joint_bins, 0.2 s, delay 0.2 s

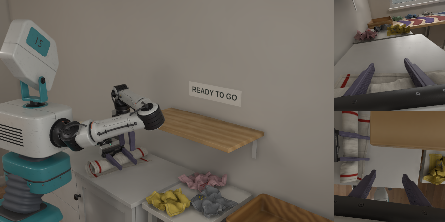R joints 128 64 -106 129 -71 93 82, 344 -255 228, 9 -2 -100, -31 -95 -1, 75. L joints 54 12 -71 67 -57 54 -82, 450 -165 66, -21 -92 -34, -97 23 -1, 85. Torso joints 302. Base. Camera -827 -1206 839, 81 51 -29, 53 -85 -1

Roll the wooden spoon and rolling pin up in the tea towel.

128 128 128 128 128 128 128 149 128 125 127 126 127 126 129 169 128 128 128 128
